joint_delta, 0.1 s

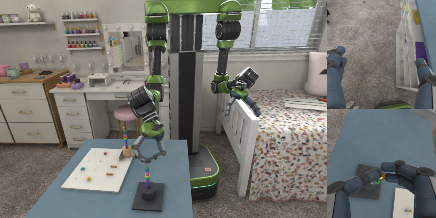R joints 14 32 80 29 -86 60, 774 -352 900, 65 -28 -71, 0 -93 37, 2, tips 0 -10 129, 12 7 130, -12 12 131. L joints 4 -12 134 51 -85 70, 509 141 920, 75 -13 -64, -18 -98 0, 126, tips 0 75 145, 12 -74 147, -12 -74 147. Torso joints 546. Camera 1308 -350 1333, -91 11 -40, 13 99 -3

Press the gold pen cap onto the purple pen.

R500484512495506495498t500502499i500501500m500497498
